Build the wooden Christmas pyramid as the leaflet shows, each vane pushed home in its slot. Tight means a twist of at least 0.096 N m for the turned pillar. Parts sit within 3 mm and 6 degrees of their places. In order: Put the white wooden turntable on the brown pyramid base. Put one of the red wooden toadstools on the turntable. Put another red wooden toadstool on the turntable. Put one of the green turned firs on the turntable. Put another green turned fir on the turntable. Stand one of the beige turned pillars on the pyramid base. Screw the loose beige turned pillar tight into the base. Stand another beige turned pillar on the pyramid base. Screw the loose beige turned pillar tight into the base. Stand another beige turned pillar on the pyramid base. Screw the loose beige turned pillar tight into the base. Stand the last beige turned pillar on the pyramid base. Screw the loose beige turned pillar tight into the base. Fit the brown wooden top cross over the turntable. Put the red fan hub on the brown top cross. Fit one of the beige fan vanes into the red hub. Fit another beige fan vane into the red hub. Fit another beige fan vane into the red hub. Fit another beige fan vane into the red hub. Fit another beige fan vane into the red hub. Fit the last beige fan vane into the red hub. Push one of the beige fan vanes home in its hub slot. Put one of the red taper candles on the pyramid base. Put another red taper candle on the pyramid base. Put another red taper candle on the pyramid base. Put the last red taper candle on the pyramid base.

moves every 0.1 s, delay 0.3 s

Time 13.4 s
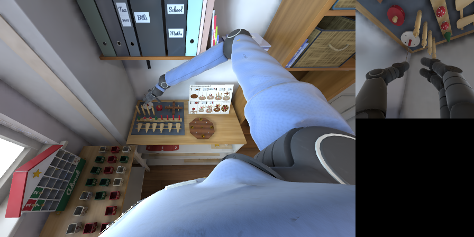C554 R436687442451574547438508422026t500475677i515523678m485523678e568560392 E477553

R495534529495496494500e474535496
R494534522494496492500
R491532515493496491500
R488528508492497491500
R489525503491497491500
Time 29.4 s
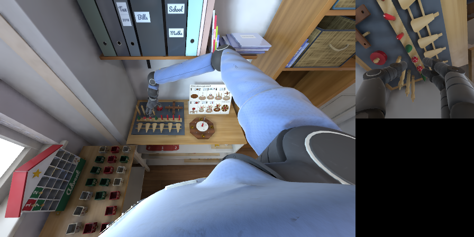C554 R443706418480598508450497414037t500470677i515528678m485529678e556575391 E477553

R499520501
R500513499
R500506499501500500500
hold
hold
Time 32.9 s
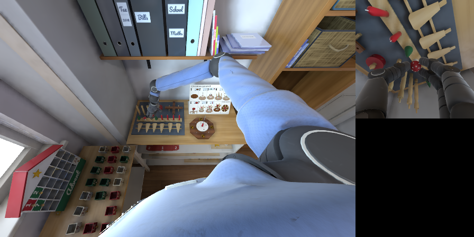C554 R447714417478596514444499417019t500478677i515519678m485520678e558581390 E477553

R558494469
R557496468500500500500
R557496467e557494482
R557497467e555492480
R557498468500500499500
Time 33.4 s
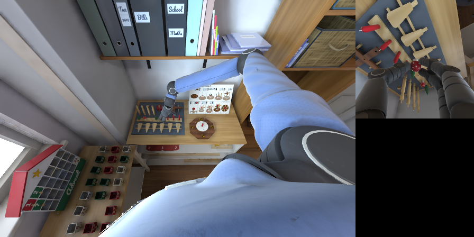C554 R476709402477596514444499417019t500479676i515519678m485520678e589576386 E477553

R557500468
R559501470500501499500
R560502474e555493467
R561504479500501499500
R562506486500502499500
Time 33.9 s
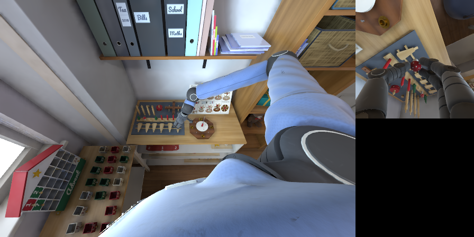C554 R503708387477596515444500417019t500479676i515519678m485520678e619573375 E477553

R562509494499502499500
R560510502499502499500e541491464
R555510509499502498500
R548510514
R539509514500502499500
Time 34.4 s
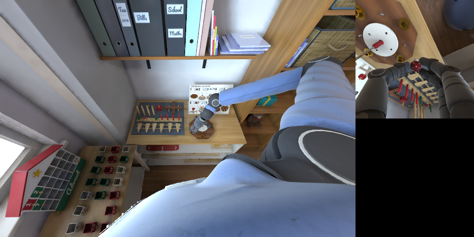C554 R539712379479596516441500419019t500479676i515519678m485520678e646570356 E477553

R531508513
R520506512500501500500
R511506510
R502505507
R496504504
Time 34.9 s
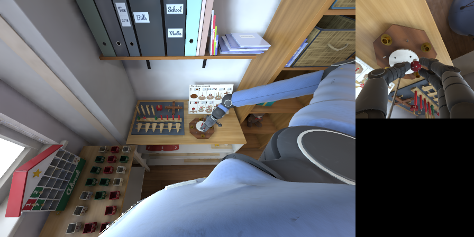C554 R560718386481597516439500421019t500479676i515519678m485520678e658567344 E477553

R496502502
hold
hold
hold
hold
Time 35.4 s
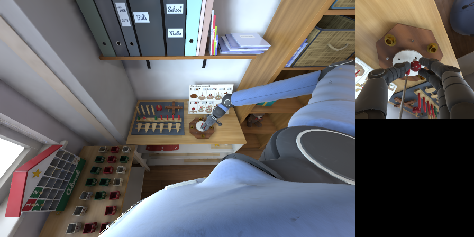C554 R561720389480597515439500421019t500479676i515519678m485520678e657568345 E477553

hold
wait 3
R499499498
R499501498499500501500
R499502498
R499501499
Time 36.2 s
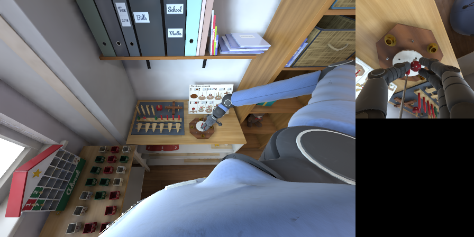C554 R561720389480597516438500421019t500479676i515519678m485520678e657568345 E477553

R499500499
R499500499e498500502
R500501498e499498502
R499501499
R499501499
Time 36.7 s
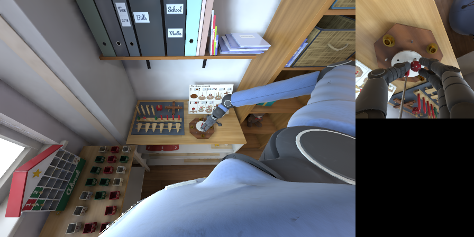C554 R561722389480597515438499421019t500479676i515519678m485520678e657568345 E477553

R499501499
R500501498
R500502498
hold
R499500499
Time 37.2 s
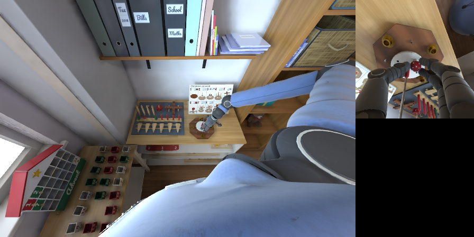C554 R561723389480597515439499421019t500479676i515519678m485520678e656568346 E477553

Rm500492497
hold
hold
R500499499
R500500499t500506498i500496499m500494498
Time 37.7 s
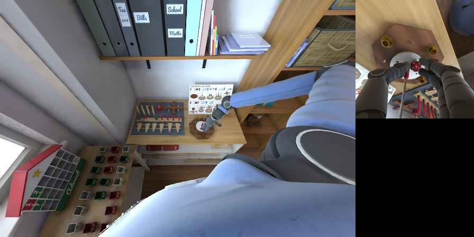C554 R561724389480597515439499421019t500479676i515519678m485520678e656569346 E477553

Rt500502500i500499500m500498500
Rt500499500i500501500m500501500
Rt500498500i500502500m500502500
Rt500497500i500504500m500503500
Rt500496500i500505500m500504500
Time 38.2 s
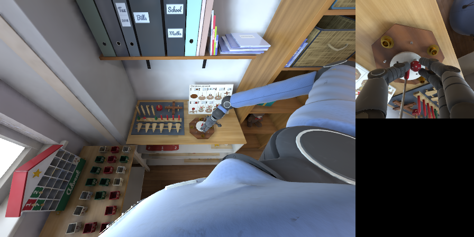C554 R561725389480597515439499421020t500478677i515520678m485520679e655569346 E477553

Rt500495500i500506500m500506500
hold
hold
hold
R500497498t500499499i500502500
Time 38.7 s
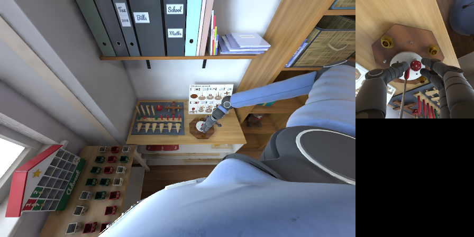C554 R561725389480597515439499421031t500473677i515526678m485526679e655569346 E477553

R502491497
R504483495t500499500i500501500
R502478492
R497477490500501500500
R482477488500502499500
R466478485500502498500
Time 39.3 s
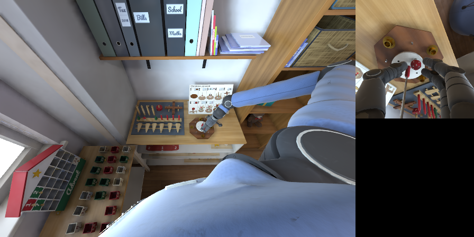C554 R562722388480597515439499421035t500471676i515529678m485528679e658568344 E477553

R450481484500502498500e474502529
R441483485500502498500e462503539
R436485488500501498500
R436489490500501498500
R436491495500501498500
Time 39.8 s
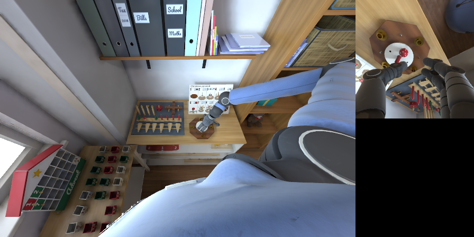C554 R550711382481597515436500423036t500470677i515529678m485528679e654566348 E477553

R436492501e440506541
R436494507499500499500e439504538
R436495512498499500500e440504532
R437498515e443505527
R439499519
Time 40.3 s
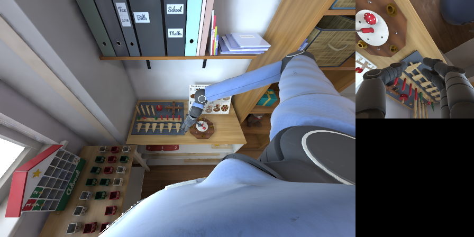C554 R517706379485598516435502424036t500470677i515529678m485528679e626571371 E477553

R440501522499500500500
R441502524
R442503526e443505514
R442505527501499499500
R442505528
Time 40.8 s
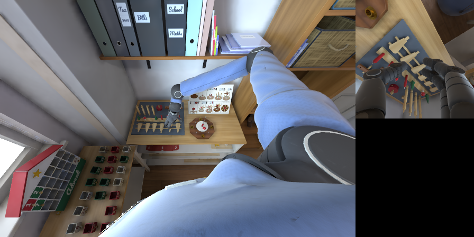C554 R485706388485598513435500424036t500470677i515529678m485528679e595573385 E477553

R443506528
R444508528501501500500e443510502
R445510528502501499500e441511499
R447512528e442512496
R451514526e445512494
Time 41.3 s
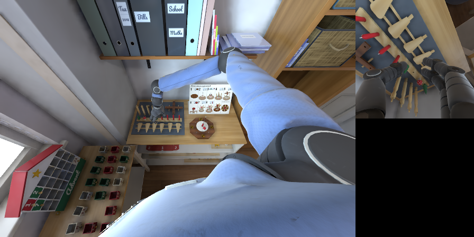C554 R455708403486598512436500423036t500470677i515529678m485528679e564576391 E477553

R458515522
R466516518501501501500
R477517514501501502500
R486517509500501503500
R493515504
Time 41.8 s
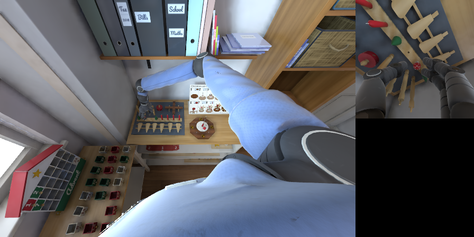C554 R429716417488598513435502424036t500470677i515529678m485528679e534582389 E477553

R498510501
R500505498
hold
R500499499
hold
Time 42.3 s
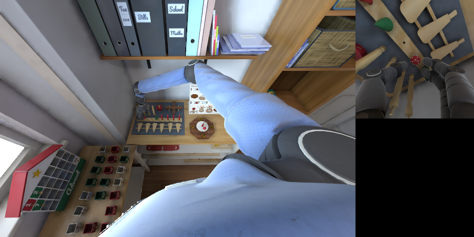C554 R421724422485598512434499425036t500470677i515529678m485528679e526588386 E477553

hold
hold
R500506498
R500513498
R500513498
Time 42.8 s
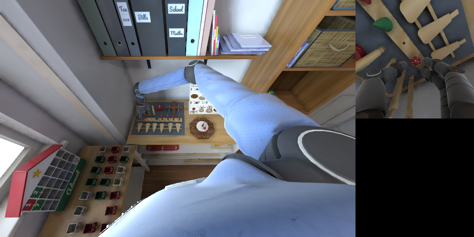C554 R421725422485598513434500425036t500470677i515529678m485528679e526589386 E477553

R499508499
hold
Rt500504500i500496500m500495499
Rt500505500i500495500m500494499
Rt500505500i500495500m500494500
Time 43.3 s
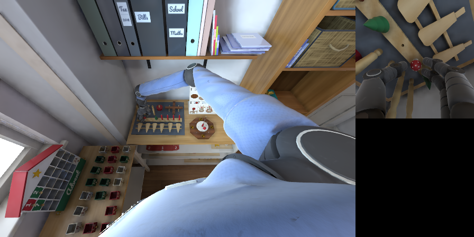C554 R421731422485598513434500425036t500470677i515529678m485528679e525592384 E477553

Rt500505500i500495500m500495500
Rt500505500i500495500m500495500
Rt500505500i500495500m500495500
Rt500500499i500495500m500499500
Rt500503499i500498499m500498499
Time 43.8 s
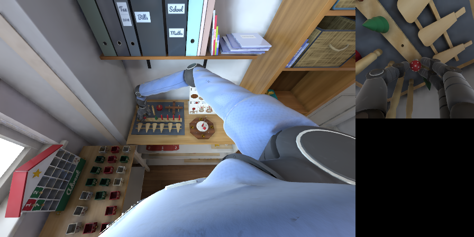C554 R421730422485598513434500425023t500476677i515523678m485521678e525592384 E477553

Rt500506497i500497498m500496498
Rt500509497i500496498m500494498
Ri500495498m500495498
hold
hold
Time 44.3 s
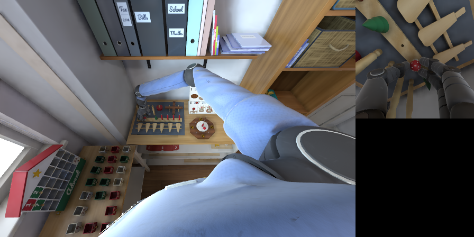C554 R421731422485598513434500425020t500478676i515521678m485519678e525592384 E477553

R500493499
R501488498500499500500
R504488496500494498500
R510492491500489497500
R520494483500481496500e509485506
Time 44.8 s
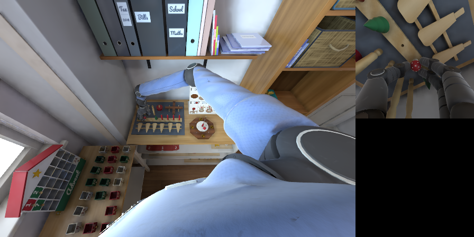C554 R421729422485598513434500425019t500479676i515521678m485519678e525592384 E477553

R533497476501475495500e519482508
R543498471502471494500e526480509
R549499468502469495500
R551500468501467495500
R553500470501467495500
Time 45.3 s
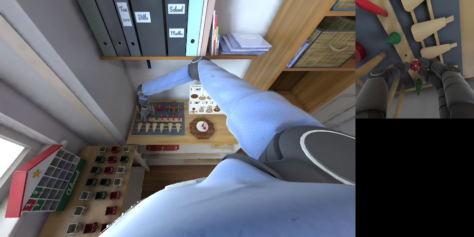C554 R432727414488599510461505408019t500479676i515521678m485519678e532585388 E477553

R554499473500468495500
R557498477499468495500e543491502
R558496483499468496500e547494500
R559496488498468496500e552498497
R559493494498467496500e552497495
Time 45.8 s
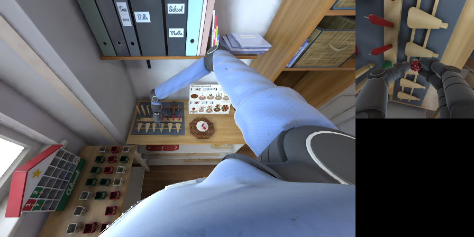C554 R460727399491599507519509402019t500479676i515521678m485519678e550574392 E477553

R560493498497467497500e554500492
R559492504496468497500e549494492
R558492508496468497500e544494491
R557491511496468498500e542493490
R556491512496468498500e538491490
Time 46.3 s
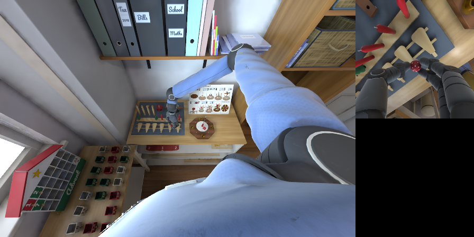C554 R491724395495600500571504430019t500479676i515521678m485519678e577572390 E477553

R555491513496468498500e535495489
R553491514497467499500e532495489
R553492514496467499500e529497489
R551493513496468499500e526499489
R547494511496470499500e519496492
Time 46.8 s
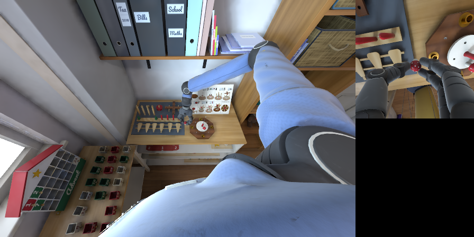C554 R521720401500600492598498481019t500479676i515521678m485519678e600567384 E477553

R542495510496472499500e512491495
R534496507496476499500e504492499
R528498505496481499500
R520500500496486499500
R514502497497490499500
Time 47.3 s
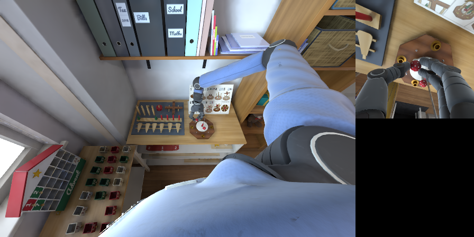C554 R546718408506599487593499536019t500479676i515521678m485519678e612564379 E477553

R508504494498494499500
R505504493500498499500
R502502494
hold
hold
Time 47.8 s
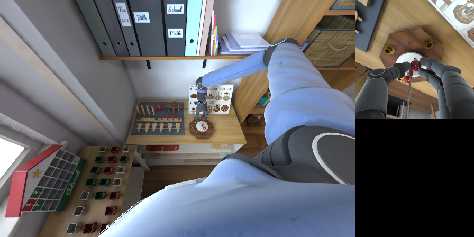C554 R555720408510598483584501554019t500479676i515521678m485519678e614562379 E477553

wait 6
R499499500
R498501501500500501500
R498501501
R499501500501500501500
R499500499
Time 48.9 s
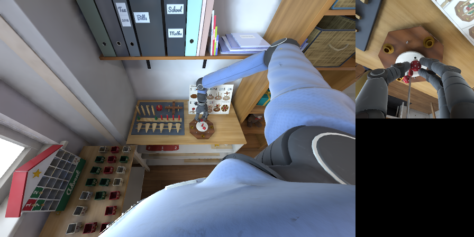C554 R555720407511598483585500553019t500479676i515521678m485519678e614563379 E477553

R499500498
R499500498
R499501499
R500502499
R500502499
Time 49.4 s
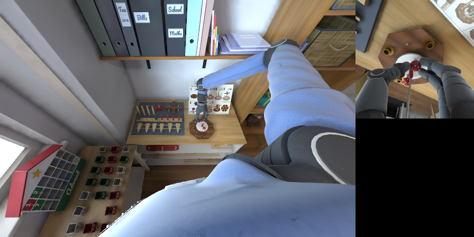C554 R555722408509598484585501553019t500479676i515521678m485519678e614563378 E477553

R499502499
R499502499
hold
R500500498
hold
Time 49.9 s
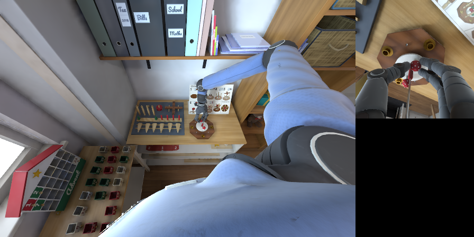C554 R555724408509598484585501553019t500479676i515521678m485519678e613564379 E477553

hold
hold
hold
hold
R499499498501500500500
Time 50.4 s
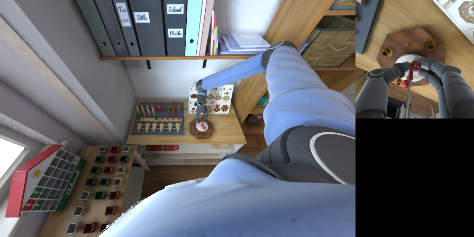C554 R555724407509598484585501553019t500479676i515520678m485519678e613565379 E477553

Rt500505499m500496499
Rt500502500i500498500m500499500
Rt500499500i500501500m500501500
Rt500498500i500502500m500502500
Rt500497500i500504500m500503500
Rt500496500i500505500m500505500
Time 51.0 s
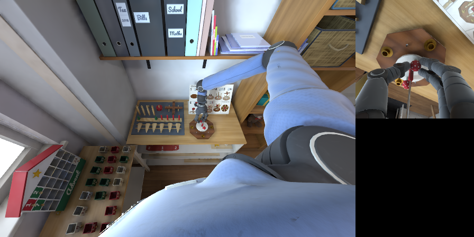C554 R554725407509598485585500553020t500478677i515520678m485520678e614565379 E477553

Rt500496500i500505500m500506500
Rt500497500
Rt500498500
hold
R500497499t500499500
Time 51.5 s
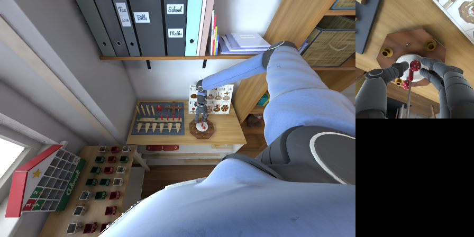C554 R554725407509598485585500553029t500473677i515526678m485525678e614565379 E477553

R498490501
R496483503
R496483504501503499500
R496486503502506499500
R492487503502512499500
R486487503503519499500
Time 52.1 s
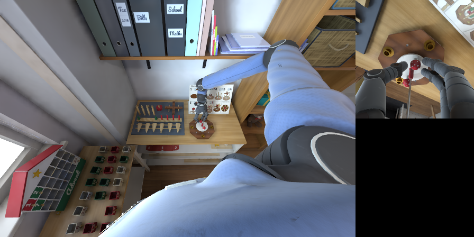C554 R554721408509598485585500553034t500471677i515527678m485527678e614563378 E477553

R475487504503526498500e491501504
R462487505503529498500e481503509
R448489506503531498500
R440491506503531497500
R437493505502531497500
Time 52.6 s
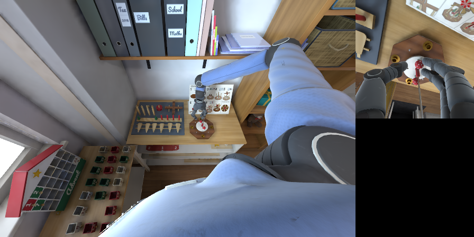C554 R547715411507599487596497528034t500471677i515527678m485527678e614562379 E477553

R435495505502532498500
R437497504502532498500
R438497505503532499500e458513510
R440498504503531499500
R440499504503531498500
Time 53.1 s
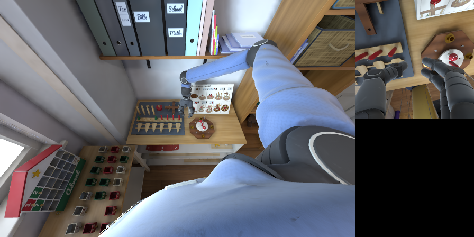C554 R518711414505599487596492471034t500471677i515527678m485527678e596567386 E477553

R438502505503532498500
R437504506503532499500
R437505506502532500500
R439507505502531500500
R445509505502530500500
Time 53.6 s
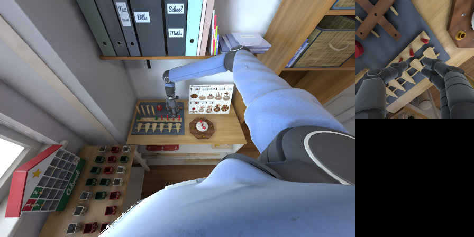C554 R485711418501599490564491423034t500471677i515527678m485527678e572575390 E477553

R454512504502529500500
R467513503502526500500
R478514501502522500500
R488513501502518501500
R495512500501514501500
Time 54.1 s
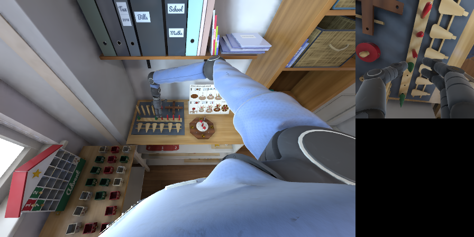C554 R456716421497600492513492401034t500471677i515527678m485527678e549587389 E477553

R499509500501509500500e495507497
R499507498
R499503498
hold
hold
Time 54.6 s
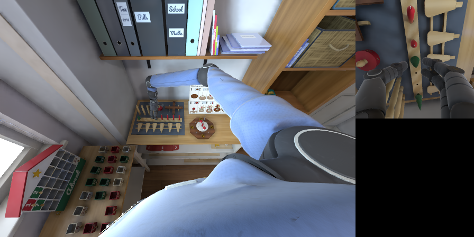C554 R449724422495600494482494402034t500471677i515527678m485527678e543594386 E477553

R499507499
R499516499
R499517498
R499510498
R500505498
